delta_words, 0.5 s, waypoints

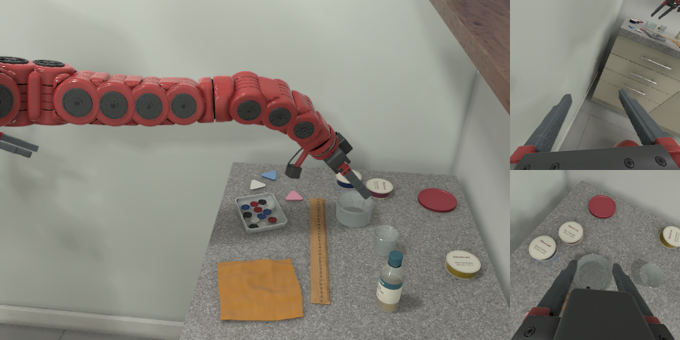R 218 605 884, 58 79 20, 32 0 -95, 60. L -625 689 1177, 90 44 5, 22 -34 -91, 80. Camera 696, 0 54 84, 100 0 0

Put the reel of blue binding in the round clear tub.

R left 22 down 21 away 131 tipaway 3 cw 2 tipright 7 open 20 L right 0 tipaway 0
